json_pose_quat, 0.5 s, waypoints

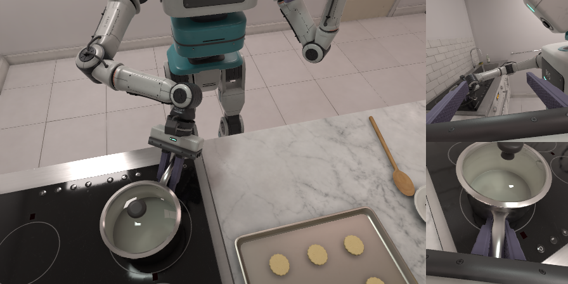R 657 -255 48, 54 -37 -76, -58 -82 -1, 21. L 279 130 363, 22 -97 -7, -98 -22 -3, 128. Camera 982 -211 699, -57 14 -81, 23 97 1
{"right": {"position": [0.657, -0.255, 0.048], "rotation": [0.100, 0.894, -0.286, 0.332], "gripper": 0.021}, "left": {"position": [0.279, 0.130, 0.363], "rotation": [0.418, 0.565, -0.464, 0.539], "gripper": 0.128}}

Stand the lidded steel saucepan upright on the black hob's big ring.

{"right": {"position": [0.654, -0.253, 0.045], "rotation": [0.102, 0.895, -0.286, 0.326], "gripper": 0.058}, "left": {"position": [0.278, 0.131, 0.363]}}
